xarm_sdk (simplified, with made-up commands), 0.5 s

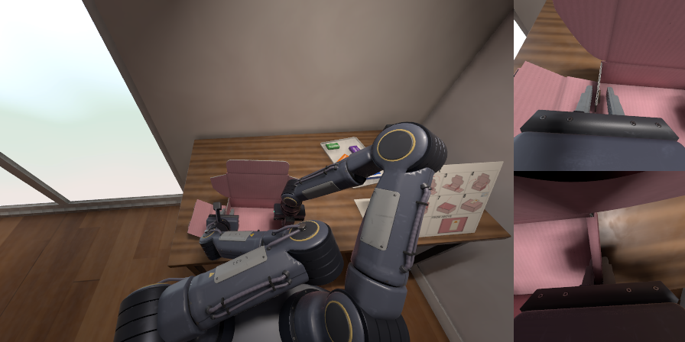R 387 -120 22, 0 0 -100, -4 -100 0, 9. L 428 118 46, 80 -4 -60, -4 -100 0, 26. Base. Head 0 49. Camera 49 -2 742, 65 0 -76, 0 -100 0
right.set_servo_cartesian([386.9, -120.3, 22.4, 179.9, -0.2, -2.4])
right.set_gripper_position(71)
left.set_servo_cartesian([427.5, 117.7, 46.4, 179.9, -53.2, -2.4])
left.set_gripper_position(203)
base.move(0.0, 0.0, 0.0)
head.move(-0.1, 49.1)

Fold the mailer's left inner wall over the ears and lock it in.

right.set_servo_cartesian([386.8, -119.2, 18.7, 180.2, 0.2, -2.4])
right.set_gripper_position(53)
left.set_servo_cartesian([409.9, 119.1, 82.3, 180.3, -46.7, -2.7])
left.set_gripper_position(278)
base.move(0.1, -0.2, 0.0)
head.move(0.0, 49.1)
